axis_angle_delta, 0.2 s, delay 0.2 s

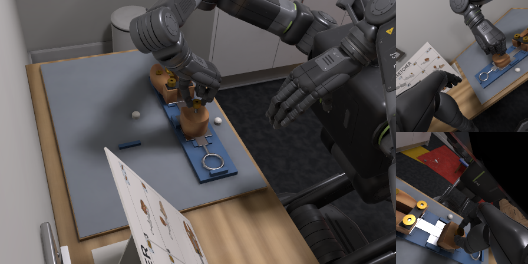R 451 -66 107, 2 1 -100, -100 0 -2, 6, tips 15 32 124, 15 62 125, 6 45 62, -11 42 56, -22 42 51. L 310 107 208, 0 0 -100, -100 0 0, 96, tips 15 12 123, 21 -106 124, 4 -106 125, -13 -107 122, -28 -104 102. Camera 715 605 718, -27 -66 -70, -95 30 9

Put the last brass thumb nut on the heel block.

right position: 0.0 0.2 0.0; gripper: 0.0; thumb: 0.1 1.2 -0.4; index: 0.2 -1.1 -0.4; middle: 0.0 0.0 0.0; ring: 0.0 0.0 0.0; little: 0.0 0.0 0.0
left position: 0.0 0.0 0.0; rotation: 0.86 0.51 0.00 0.1
